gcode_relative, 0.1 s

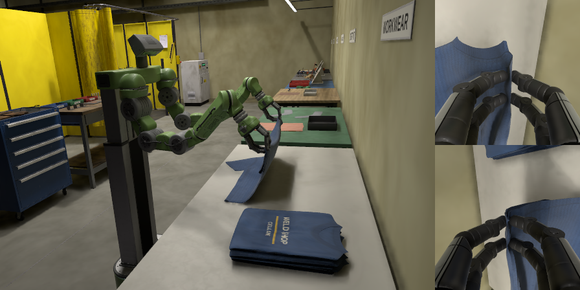R 707 -298 1053, 62 0 -79, -79 0 -62, 0, tips 18 -6 147, 18 11 146, -18 10 147, -18 -7 147. L 707 300 1052, 61 0 -79, 79 0 61, 1, tips 18 9 147, 18 -8 146, -18 -8 146, -18 9 147. Base. Camera 862 -1591 1448, -26 93 -28, 97 25 -5

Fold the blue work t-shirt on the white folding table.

T1 G91 G1 X13.3 Y-0.2 Z3.7 A0.0 B-0.6 C0.0 S0.0
T2 G91 G1 X12.8 Y-0.2 Z4.1 A-0.1 B-0.6 C0.0 S0.5
